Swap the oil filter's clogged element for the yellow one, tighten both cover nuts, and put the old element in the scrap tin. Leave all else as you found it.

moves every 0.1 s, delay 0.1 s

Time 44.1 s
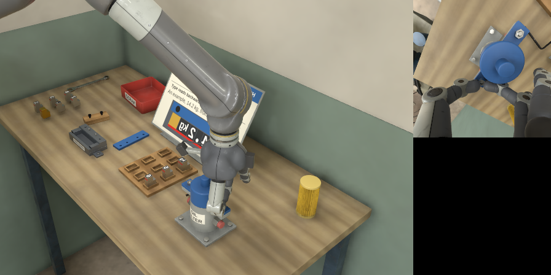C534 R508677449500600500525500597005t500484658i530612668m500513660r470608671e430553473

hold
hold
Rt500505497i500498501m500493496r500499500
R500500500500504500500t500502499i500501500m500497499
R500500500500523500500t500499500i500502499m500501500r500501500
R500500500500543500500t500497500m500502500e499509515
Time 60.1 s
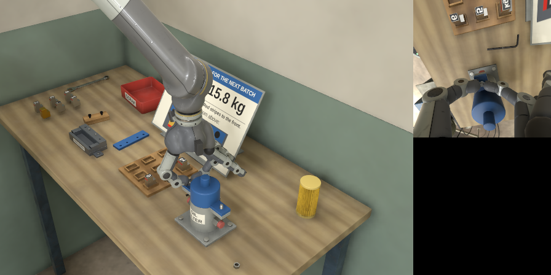C534 R489679470500600500587500549006t500484658i530624657m500513660r470623658e417547496

R499499499500449500500i500492506r500492506
R499500499500461500500t500503499i500499501m500495498r500498501
R499500500501482500500t500500499i500504497m500500499r500504496
R500500500500508500500t500498500m500502500
R500500500500533501500t500497500m500503500e497509516
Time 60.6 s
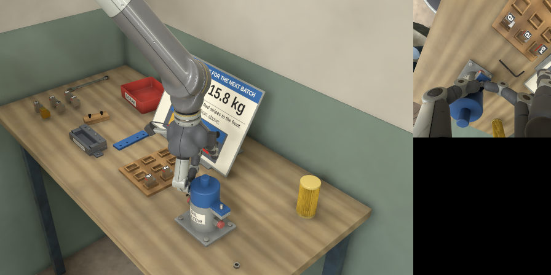C534 R489678470500600500530500596006t500484658i530617663m500513660r470616664e419541486

R500500500500548500500
R501500501500552500500i500502498m500502500r500502499
R501500500500551500500t500506500i500504496m500495500r500504497e495515522
R501500500500550500500t500506500m500495500
Rm500495500
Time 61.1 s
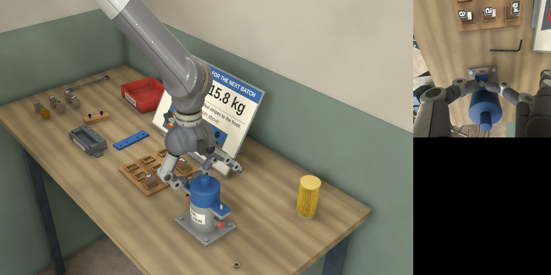C534 R489679470500600500591500542009t500483658i530622659m500515660r470623658e417547496

R500500501500485500500t500500499m500498499
R500500500500457500500t500503498i500497503m500495497r500497503e503487484
R499501500500449500500t500505496i500494505m500491495r500493506
R499500500500448500500t500506496i500493506m500491495r500493506
R499500500501449500500i500492506r500492506e505488479
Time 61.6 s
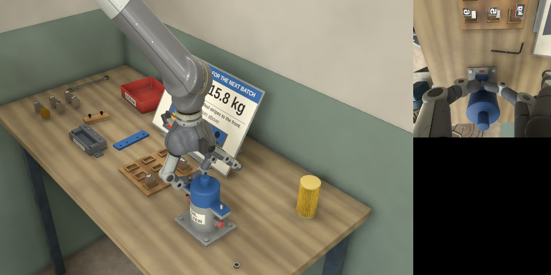C534 R489678470500600500576500565006t500484658i530622659m500513660r470622660e417545493

R499500500501461500500t500503498i500499501m500495497r500499501
R499500500500482500500t500500501i500504497m500499500r500504497
R499500500500508500500t500498500m500502500r500505496
R500500500500533500500t500497500m500503500
R501500500500547500500t500496500m500504500
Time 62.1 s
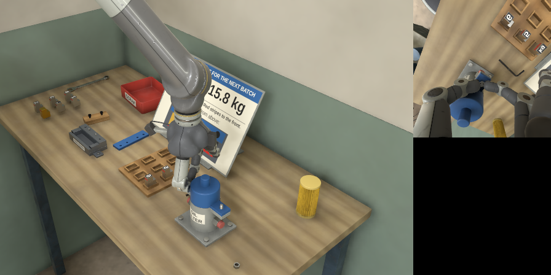C534 R489678470500600500536500593006t500484659i530620661m500514660r470621661e419541487

R501500501500551500500i500501499e495515523
R501500500500551500500t500506500i500504497m500495500r500505495
R500500500500551500500m500495500
R500500500500527500500m500495500
R500500500500485500500t500501499m500498499
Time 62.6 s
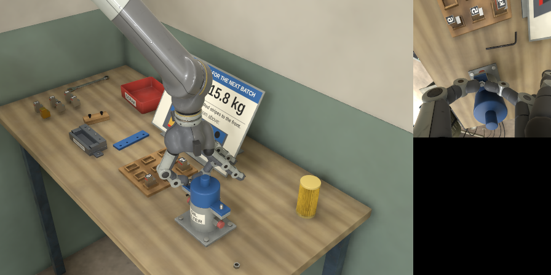C534 R489678470500600500597500524006t500485659i530624658m500514661r470619662e416549498

R500501500500457500500t500502497i500498502m500494497r500503497e504489485
R500501500500449500500i500495504r500501499
R499500500500448500500t500504497i500494505r500500499
R499500500500449500500i500494505m500494497r500499500
R499500500500461500500i500492506m500493497r500499501e504493486
